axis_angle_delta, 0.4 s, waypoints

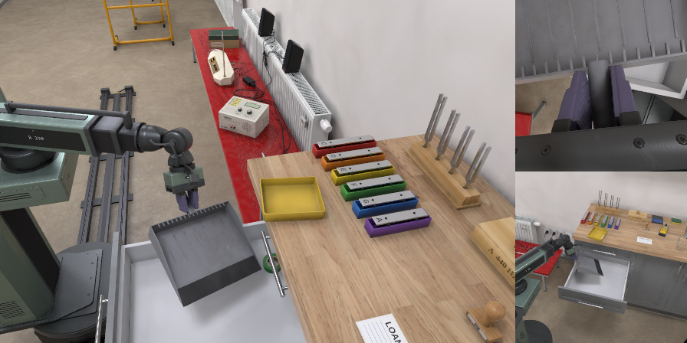R 493 -264 225, 1 -46 -89, -90 -38 19, 22. Base. Camera 510 -1014 963, 18 74 -65, 97 -23 0

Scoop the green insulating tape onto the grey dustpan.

position: 4.8 1.5 -0.6; rotation: 0.40 0.62 0.68 12.9; gripper: 0.0
base: 0.0 0.0 0.0
